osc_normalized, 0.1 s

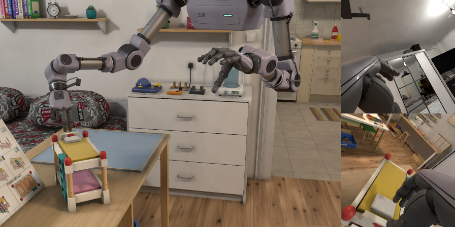R 579 -332 231, 0 1 -100, 51 86 1, 31, tips 15 24 124, 23 70 125, 5 70 125, -11 40 65, -27 38 60. L 476 232 478, 80 -27 -54, -56 -1 -83, 96, tips 15 12 123, 26 -105 124, 5 -106 125, -16 -106 122, -40 -102 103. Base. Camera 1386 817 679, -75 -60 -28, -62 78 0

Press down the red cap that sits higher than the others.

[0.048, -0.022, 0.001, -0.009, -0.003, -0.099, 0.35, 0.000, 0.000, 0.000, 0.000, 0.000, 0.000, 0.000, 0.000, 0.000, 0.000, 0.000, 0.000, 0.000, 0.000, 0.000, 0.000, 0.000, 0.000, 0.000, 0.000, 0.000, -1.00, 0.000, 0.000, 0.000, 0.000, 0.000, 0.000, 0.000, 0.000, 0.000, 0.000, 0.000, 0.000, 0.000, 0.000, 0.000, 0.000, 0.000, 0.000]
